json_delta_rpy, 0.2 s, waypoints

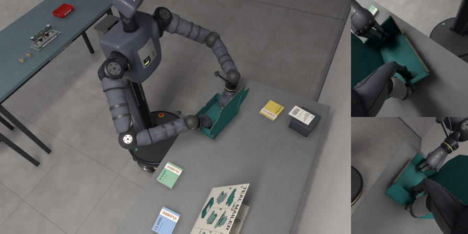R 480 -87 39, 2 0 -100, 16 99 0, 3, tips 15 33 124, 22 52 125, 6 51 124, -10 44 55, -22 42 50. L 525 139 31, 7 38 -92, 16 91 38, 13, tips 15 -37 123, 23 -64 124, 6 -65 124, -11 -45 58, -22 -42 51. Base. Camera 837 -760 1255, -36 45 -82, 86 51 -10

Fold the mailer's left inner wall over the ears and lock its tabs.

{"right": {"position": {"x": -3.9, "y": -5.5, "z": -16.0}, "rotation": {"roll": 0.1, "pitch": 1.5, "yaw": -0.3}, "grip": 0.00, "thumb": {"thumb_x": 4.9, "thumb_y": 38.6, "thumb_z": -20.7}, "index": {"index_x": -3.2, "index_y": -18.0, "index_z": -9.7}, "middle": {"middle_x": -2.2, "middle_y": -16.8, "middle_z": -10.1}, "ring": {"ring_x": 0.0, "ring_y": -0.4, "ring_z": 0.8}, "little": {"little_x": 0.3, "little_y": 0.0, "little_z": 0.1}}, "left": {"position": {"x": 1.2, "y": -1.9, "z": -3.3}, "rotation": {"roll": 0.0, "pitch": 0.1, "yaw": 0.2}, "grip": 0.00, "thumb": {"thumb_x": 0.0, "thumb_y": -3.9, "thumb_z": -0.9}, "index": {"index_x": 0.0, "index_y": -1.0, "index_z": 0.0}, "middle": {"middle_x": 0.0, "middle_y": -0.8, "middle_z": 0.3}, "ring": {"ring_x": 0.1, "ring_y": 0.5, "ring_z": 0.0}, "little": {"little_x": 0.5, "little_y": 0.8, "little_z": 0.6}}, "base": {"forward": 0.1, "left": 0.0, "turn_left": 0.0}}
